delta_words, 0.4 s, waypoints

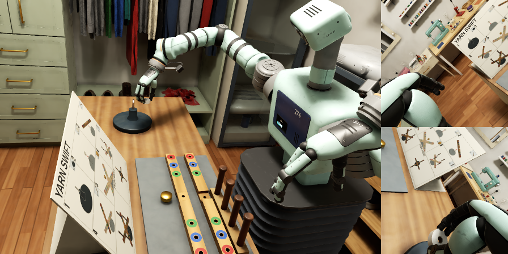R -105 476 998, 0 100 -1, -68 0 -73, 24, tips 13 18 105, 17 54 105, 3 56 105. L 199 254 309, 0 100 0, 97 0 24, 81, tips 13 10 103, 18 -89 104, 3 -90 105. Base. Camera 626, 6 50 87, 99 -13 0

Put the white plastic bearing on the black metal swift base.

R left 55 away 58 tipaway 1 cw 13 close 14t501508499i500495499m500498500 L right 0 tipaway 0 B500500500
